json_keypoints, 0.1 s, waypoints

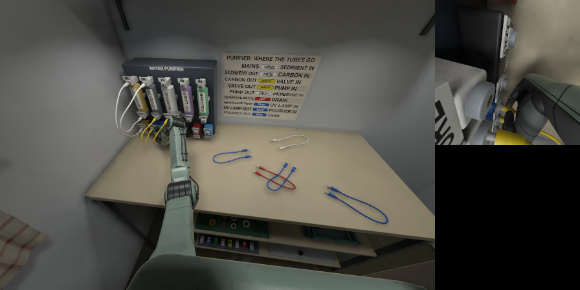R 475 -764 64, 88 -46 -10, -8 6 -99, 0, tips 18 43 127, 25 67 130, 8 55 75, -14 52 67. Base. Head -84 43. Camera 39 -82 626, 7 -73 -68, -100 -10 0
{"arm": {"points": [369.1, -708.7, 75.9, 475.7, -764.5, 73.5, 474.1, -763.3, 53.7], "thumb": [18.0, 42.6, 126.8], "index": [24.6, 67.1, 130.4], "middle": [8.1, 54.5, 75.5], "ring": [-13.6, 51.8, 66.8]}, "base": [0.0, 0.0, 0.000], "head": [-1.472, 0.749]}

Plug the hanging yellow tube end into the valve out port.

{"arm": {"points": [368.0, -705.9, 73.4, 475.3, -760.5, 71.6, 473.7, -759.3, 51.7], "thumb": [27.3, 67.9, 112.1], "index": [30.9, 40.5, 111.0], "middle": [8.1, 53.1, 76.7], "ring": [-13.6, 50.8, 67.7]}, "base": [0.0, 0.0, -0.001], "head": [-1.460, 0.749]}
